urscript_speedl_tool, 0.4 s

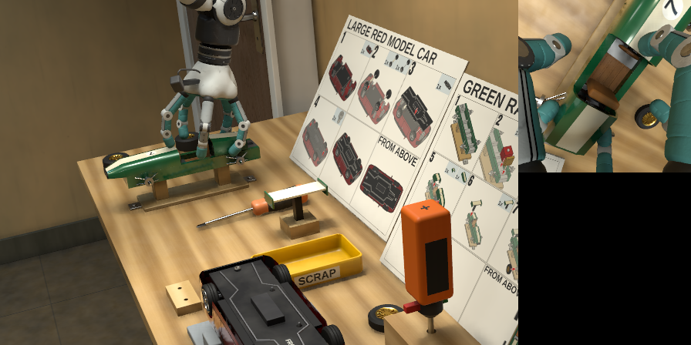R -163 532 1473, -26 96 -8, -5 7 100, 103, tips 0 -60 146, 57 -18 147, 35 48 146, -35 48 146, -56 -18 146. Base. Camera 628, -4 38 92, 99 11 0

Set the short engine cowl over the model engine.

speedl(in_tool([0.010, -0.003, -0.001, 0.00, 0.00, 0.00]), a=5)
rq_move(72)
set_thumb([0.000, -0.013, 0.000])
set_index([0.012, -0.004, 0.000])
set_middle([0.009, 0.012, 0.000])
set_ring([-0.011, 0.016, 0.000])
set_little([-0.017, -0.006, 0.000])
set_base([0.000, 0.000, 0.000])
